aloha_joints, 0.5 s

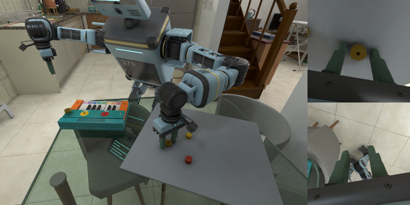R joints 137 74 -86 123 -79 101 78, 419 -351 136, -1 0 -100, -47 -88 0, 32. L joints 123 62 -90 99 -92 88 96, 531 369 22, -1 1 -100, 85 -53 -1, 42. Torso joints 268. Base. Camera 940 481 479, -77 -33 -55, -41 91 2
[2.141, 1.076, -1.574, 1.728, -1.601, 1.538, 1.667, 0.39, 2.400, 1.289, -1.507, 2.144, -1.372, 1.765, 1.368, 0.29, 0.268, 0.000, 0.000, 0.000]

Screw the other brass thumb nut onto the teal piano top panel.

[2.139, 1.076, -1.574, 1.730, -1.602, 1.537, 1.669, 0.16, 2.400, 1.288, -1.507, 2.144, -1.372, 1.765, 1.368, 0.29, 0.268, 0.000, 0.000, 0.000]
